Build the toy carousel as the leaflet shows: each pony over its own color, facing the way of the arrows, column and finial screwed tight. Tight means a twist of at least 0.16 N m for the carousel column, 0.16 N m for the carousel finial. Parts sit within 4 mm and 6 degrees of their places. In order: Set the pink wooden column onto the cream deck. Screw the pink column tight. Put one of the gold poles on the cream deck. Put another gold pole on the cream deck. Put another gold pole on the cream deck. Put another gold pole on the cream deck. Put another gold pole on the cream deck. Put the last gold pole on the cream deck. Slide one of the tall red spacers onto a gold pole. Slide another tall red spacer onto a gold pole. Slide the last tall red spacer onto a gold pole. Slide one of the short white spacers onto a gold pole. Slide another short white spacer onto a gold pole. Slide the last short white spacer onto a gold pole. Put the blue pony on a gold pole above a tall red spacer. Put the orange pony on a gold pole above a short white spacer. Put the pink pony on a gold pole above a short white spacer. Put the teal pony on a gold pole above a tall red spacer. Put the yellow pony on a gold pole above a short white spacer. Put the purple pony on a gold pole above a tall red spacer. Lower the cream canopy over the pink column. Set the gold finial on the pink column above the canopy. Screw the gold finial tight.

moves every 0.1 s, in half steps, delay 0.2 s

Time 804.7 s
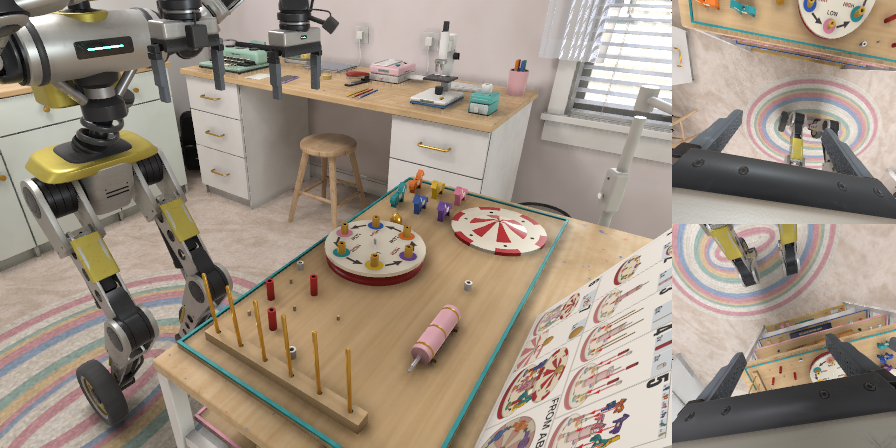C530 R438552466500600500560500580110e393508411 L482560505500600500440500420110e462491573

B500500581
B500500580
B500500578
B500500574
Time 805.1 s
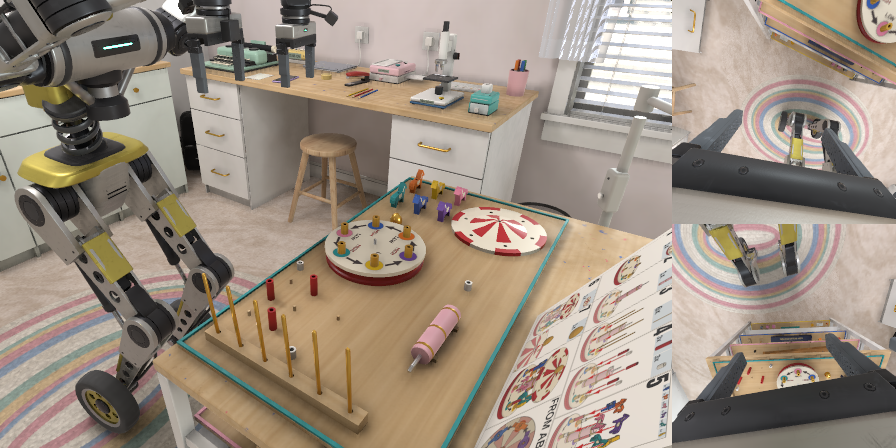C530 R446552485500600500539500592110e416508420 L479560534500600500461500408110e443491595

B500500570
L500500500 B500500565
B500500560
B500500553
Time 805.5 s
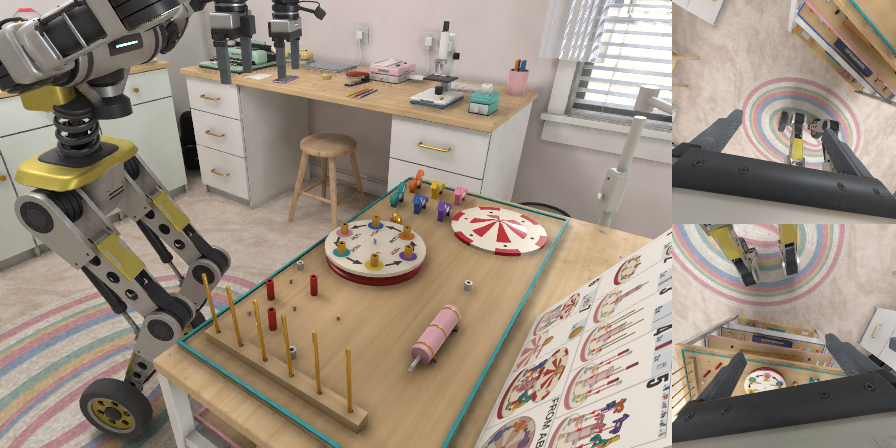C530 R450552504500600500517500599110e435508434 L471560559500600500483500401110e422491610

B500500546
B500500538
L500500498 B500500529
R500500498 B500500520
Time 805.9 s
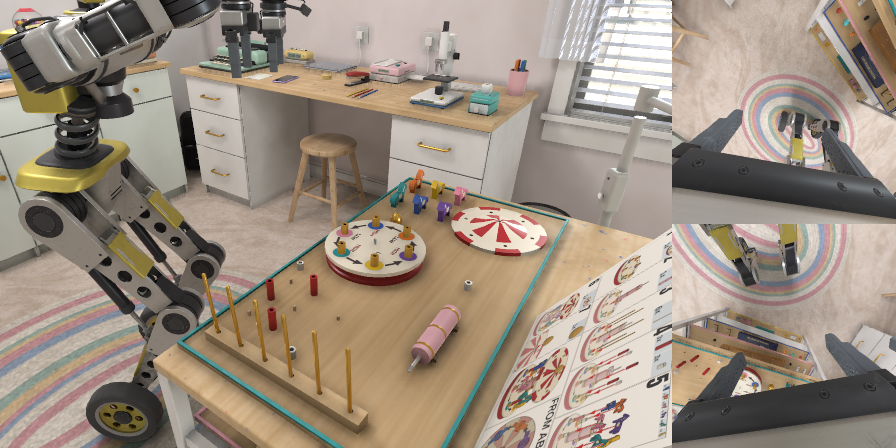C530 R449552518500600500501500600110e446508447 L461560576500600500499500400110e404491618

L502500498 B500500512
L502500498 B502500504
B508500500
B519500499
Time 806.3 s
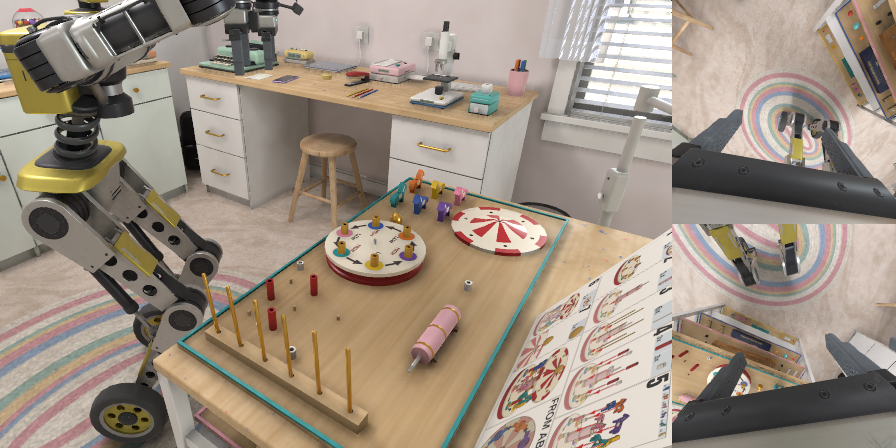C530 R449552524500600500494500600110e450508453 L456560582500600500506500400110e397491621

B531500500
B542500500
B550500500
B557500500
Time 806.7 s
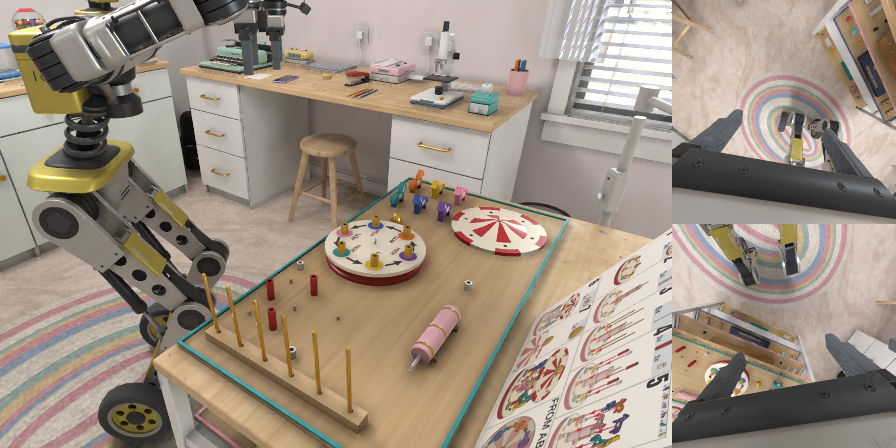C530 R456552524500600500494500600110e458508453 L464560583500600500506500400110e405491621

B562500500
B565500500
B565500499
B564500499
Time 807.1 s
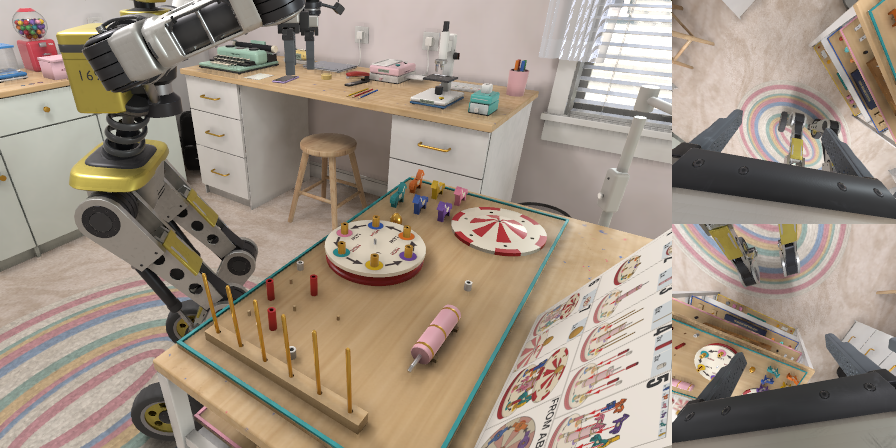C530 R480552526500600500494500600110e482508454 L488560584500600500506500400110e429491622

B560500500
B554500500
B547500500
B539500500
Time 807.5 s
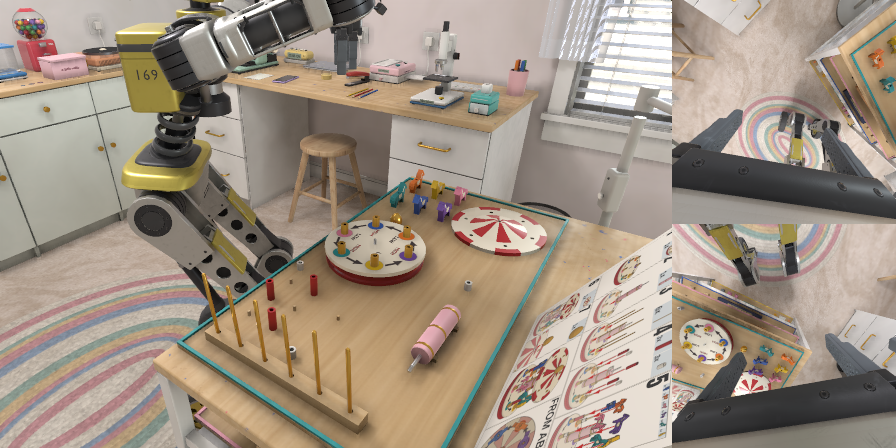C530 R509552527500600500494500600110e510509456 L517560586500600500506500400110e457491624

B529500500
B517500499
hold
B500500492
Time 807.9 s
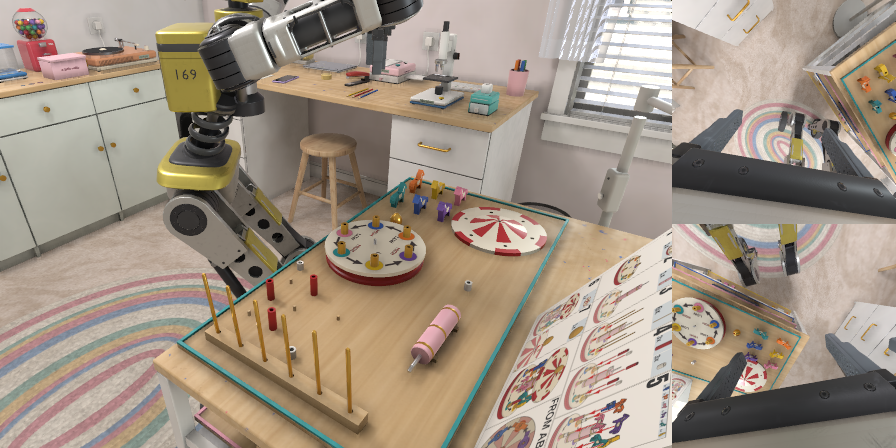C530 R526552528500600500494500600110e527509457 L535561587500600500506500400110e475491625

B499500481
R502500498 B500500467
L502500498 B501500456
R500500498 B501500445
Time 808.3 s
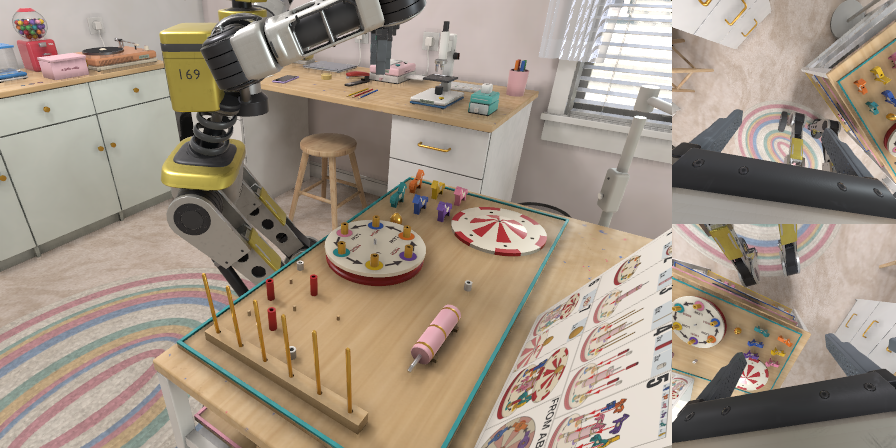C530 R528552526500600500497500600110e527508455 L537560584500600500503500400110e479491624

L500500498 B500500437
L500500498 B500500431
R498500498 B500500427
B500500424
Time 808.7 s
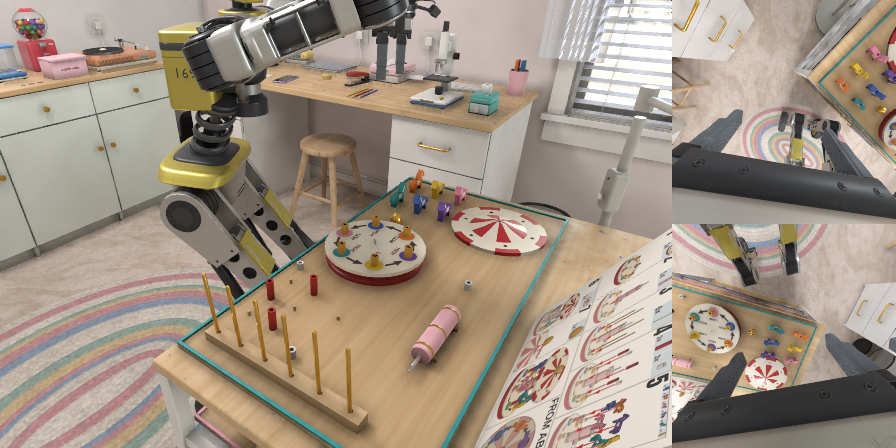C530 R529552512500600500513500599110e517509442 L548560568500600500487500401110e497491617

B500500425
B500500428
L500500500 B500500433
B500500440
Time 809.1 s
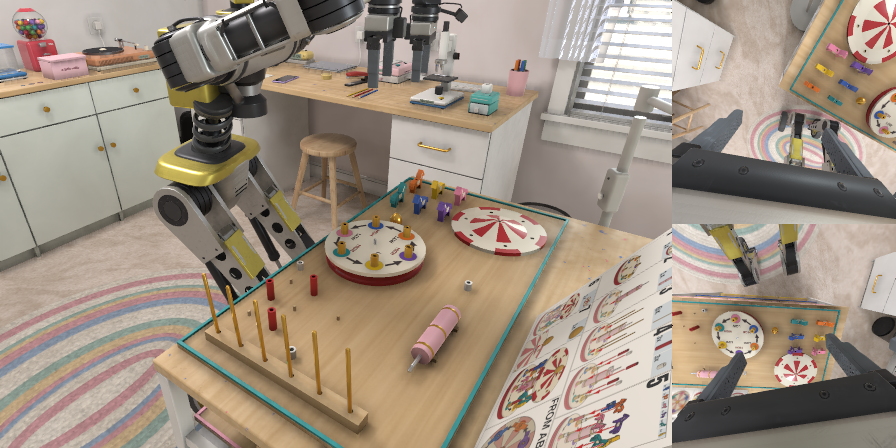C530 R526552493500600500535500594110e498509427 L557560543500600500465500406110e519491602

B500500450
R502500502 B500500461
L500500502 B500500473
B500500485
